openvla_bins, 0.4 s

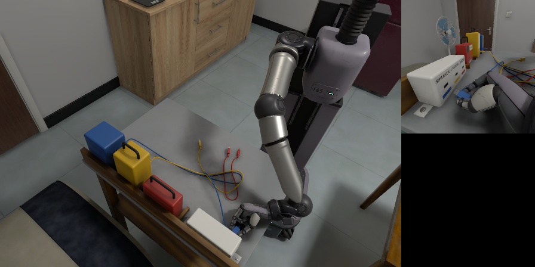R 105 288 805, -61 79 1, -74 -58 34, 6, tips 14 25 105, 13 50 106, 5 37 57, -8 34 51. Base. Camera 788, 7 -68 -73

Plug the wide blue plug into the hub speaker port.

128 128 128 128 128 128 0 128 128 128 128 128 128 128 128 128 128 129 127 128 128 128
